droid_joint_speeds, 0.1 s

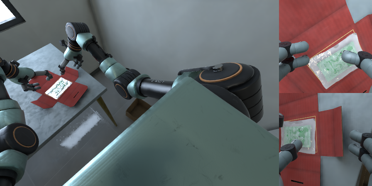R joints 47 -7 65 23 -92 80, 690 -62 837, 26 49 -83, 38 -84 -38, 75, tips 0 -47 146, 12 46 147, -12 45 146. L joints 58 -9 45 10 -92 90, 709 83 821, 16 -27 -95, -17 -95 25, 46, tips 0 32 131, 12 -32 133, -12 -32 133. Torso joints 591. Base. Camera 105 -46 1336, 37 -34 -87, -68 -74 0

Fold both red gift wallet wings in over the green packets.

[0.00, 0.01, -0.01, 0.01, 0.00, 0.00, 0.41, 0.000, 0.000, 0.000, 0.000, 0.000, 0.000, 0.000, 0.000, 0.000, -0.33, 0.11, 0.80, 0.06, -0.37, 0.57, 0.41, 0.000, 0.045, 0.011, 0.000, 0.000, 0.000, 0.000, 0.000, 0.000, 0.000, 0.000, 0.000, 0.00]
